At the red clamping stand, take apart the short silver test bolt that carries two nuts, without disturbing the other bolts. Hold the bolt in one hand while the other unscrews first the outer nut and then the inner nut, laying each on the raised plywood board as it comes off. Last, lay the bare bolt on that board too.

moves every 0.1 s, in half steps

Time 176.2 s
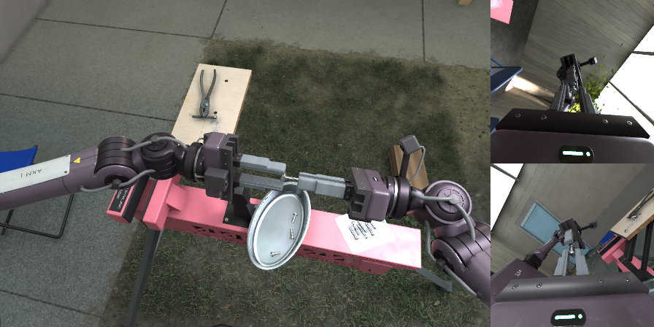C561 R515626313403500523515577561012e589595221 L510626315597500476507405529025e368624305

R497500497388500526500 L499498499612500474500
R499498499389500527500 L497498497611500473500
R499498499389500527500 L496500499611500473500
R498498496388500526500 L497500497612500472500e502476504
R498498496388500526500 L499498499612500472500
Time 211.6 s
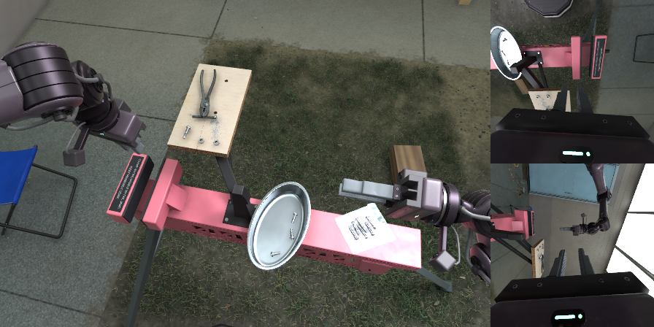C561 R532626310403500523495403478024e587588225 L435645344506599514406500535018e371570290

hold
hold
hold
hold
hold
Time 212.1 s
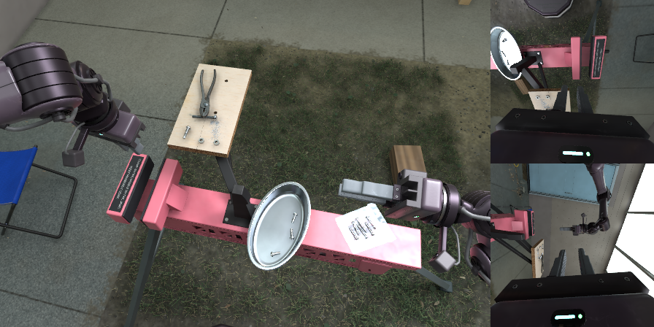C561 R532626309403500523495403478024e587588225 L435645344506599514406500535018e371570290

hold
hold
hold
hold
hold
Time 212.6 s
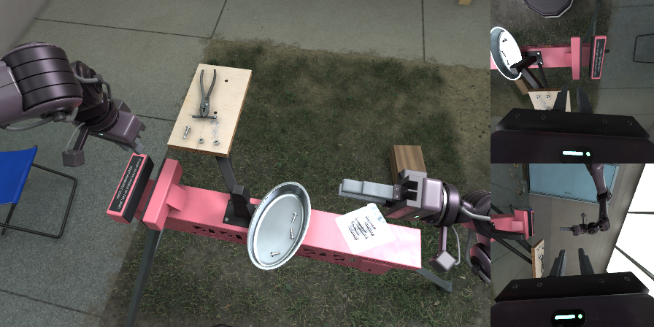C561 R532626309403500523495403478024e587588225 L435645344506599514406500535018e371570290

done
